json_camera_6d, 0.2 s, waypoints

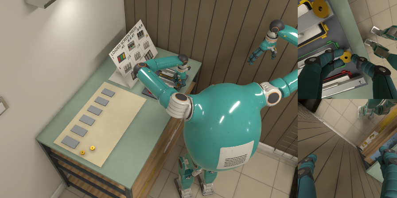R 662 -232 1594, 0 62 79, -97 18 -15, 126, tips 0 -75 146, 12 74 147, -12 74 147. L 207 -100 1859, 0 61 79, 57 65 -50, 14, tips 0 16 145, 12 -16 146, -12 -16 146. Base. Camera 2262, 0 -62 -79
{"right": {"position": [0.662, -0.232, 1.594], "rotation": [0.235, 0.766, -0.599, -0.972, 0.183, -0.147], "gripper": 0.126, "thumb": [0.000, -0.075, 0.146], "index": [0.012, 0.074, 0.147], "middle": [-0.012, 0.074, 0.147]}, "left": {"position": [0.207, -0.100, 1.859], "rotation": [0.824, -0.449, 0.345, 0.567, 0.652, -0.503], "gripper": 0.014, "thumb": [0.000, 0.016, 0.145], "index": [0.012, -0.016, 0.146], "middle": [-0.012, -0.016, 0.146]}, "base": [0.000, 0.000, 0.000]}

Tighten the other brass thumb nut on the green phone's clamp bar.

{"right": {"position": [0.662, -0.233, 1.594], "rotation": [0.235, 0.765, -0.599, -0.972, 0.183, -0.147], "gripper": 0.126, "thumb": [0.000, -0.075, 0.146], "index": [0.012, 0.074, 0.147], "middle": [-0.012, 0.074, 0.147]}, "left": {"position": [0.206, -0.100, 1.859], "rotation": [0.994, -0.085, 0.061, 0.105, 0.785, -0.610], "gripper": 0.000, "thumb": [0.000, -0.004, 0.135], "index": [0.012, 0.001, 0.139], "middle": [-0.012, -0.001, 0.140]}, "base": [0.000, 0.000, 0.000]}
